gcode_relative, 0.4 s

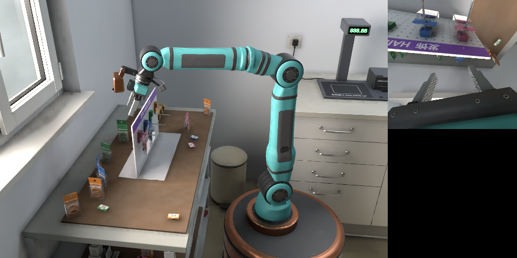R 658 249 1116, 39 16 -90, -45 89 -4, 70. Camera 76 1535 1768, 21 -85 -48, -97 -24 -1

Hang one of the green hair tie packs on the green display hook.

G91 G1 X66.1 Y-17.0 Z-62.9 A-2.7 B4.1 C25.4 S69.8
